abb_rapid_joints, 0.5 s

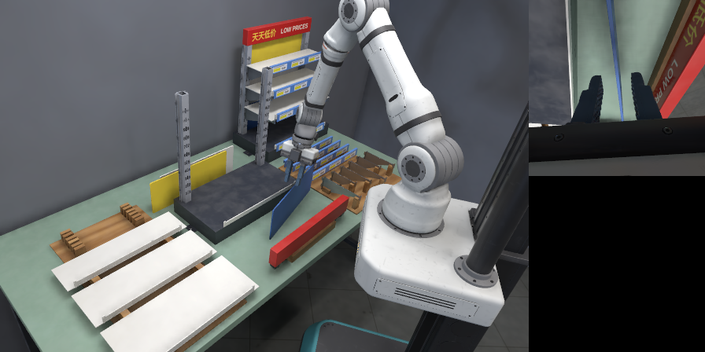R joints 41 43 121 32 27 -148, 401 -229 160, 6 27 -96, -97 22 0, 30. Torso joints 569. Base. Camera 247 886 937, 18 -80 -57, -96 -27 8
MoveAbsJ [41.4,42.9,121.3,31.6,27.2,-148.0], vmax, fine, tool0;
g_MoveTo 29.8;
Set_torso [568.8];
Set_base [0.0,0.0,0.0];

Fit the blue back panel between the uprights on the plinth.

MoveAbsJ [42.5,49.3,118.8,33.1,21.6,-151.5], vmax, fine, tool0;
Set_base [0.2,0.0,0.0];
